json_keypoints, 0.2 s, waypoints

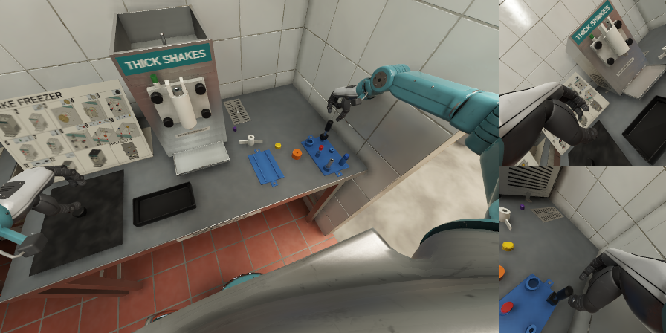R 561 -530 873, 0 0 -100, 100 3 0, 22, tips 15 21 124, 16 72 125, 7 44 74. L 449 278 969, 31 -5 -95, -94 16 -31, 36, tips 16 -21 124, 24 -72 125, 6 -72 125. Base. Camera 138 -25 1344, 53 -20 -82, -35 -94 0
{"right": {"points": [561.5, -530.1, 992.8, 540.3, -531.0, 872.9, 582.2, -529.9, 872.8], "thumb": [15.2, 21.1, 124.1], "index": [15.5, 72.3, 125.2], "middle": [6.5, 43.6, 74.2]}, "left": {"points": [412.4, 284.1, 1082.8, 423.2, 282.2, 960.1, 475.2, 273.1, 977.4], "thumb": [15.7, -21.3, 124.5], "index": [24.1, -71.6, 125.0], "middle": [6.4, -72.2, 124.8]}, "base": [0.0, 0.0, 0.000]}

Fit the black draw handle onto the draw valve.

{"right": {"points": [561.1, -530.7, 957.9, 543.2, -531.1, 837.8, 579.5, -530.1, 837.9], "thumb": [15.2, 23.1, 124.1], "index": [15.5, 71.3, 125.2], "middle": [5.5, 43.5, 74.2]}, "left": {"points": [411.5, 284.0, 1082.1, 423.0, 282.1, 959.5, 475.3, 273.2, 977.3], "thumb": [16.0, -21.0, 124.4], "index": [24.1, -72.5, 126.0], "middle": [6.5, -72.4, 124.8]}, "base": [0.0, 0.1, 0.000]}
